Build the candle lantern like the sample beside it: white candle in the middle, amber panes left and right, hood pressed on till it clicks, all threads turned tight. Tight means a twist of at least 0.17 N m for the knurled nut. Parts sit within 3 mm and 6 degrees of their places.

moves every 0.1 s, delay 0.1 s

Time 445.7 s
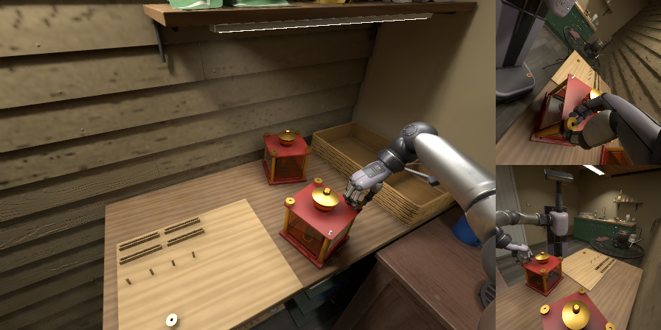C537 R571608350501600500400501491019t512521605i521552606m505552606r492534555e588565282

R500499498501567499500t502512497i499496498m500498498r500500499e542502444
R500499499501570500500t502517496i499494498m499495497r500500497
R499499500502570501500t502514496i499493497m499492496
R499498500502568501500t502512497
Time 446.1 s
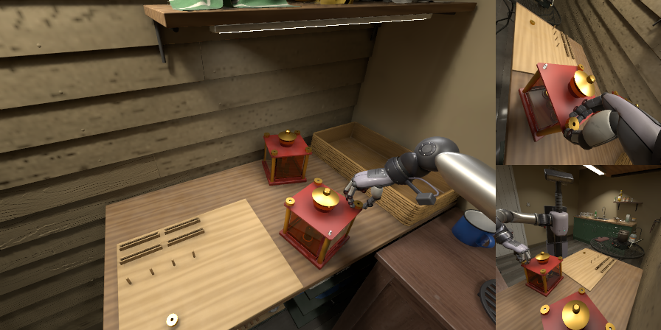C537 R571608350502600499417503556016t512525604i521553606m505554606r492534554e597566269

R498498500502567501500r500500498
R499498500502566500500t501512497m500492497r500500498
R499498500502566500500i498493498r500500498
R499498500502567500500e493487510
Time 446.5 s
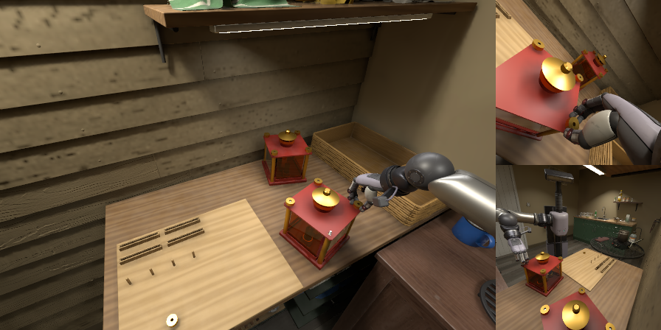C537 R571608350501600498479502598016t512525604i521552605m505554605r492534551e602565258

R499498500502568500500r500500498
R499498500502570499500
R500498500501571499500
R500498500501571499500t501508498i499494499m500494498r500501498e464477544
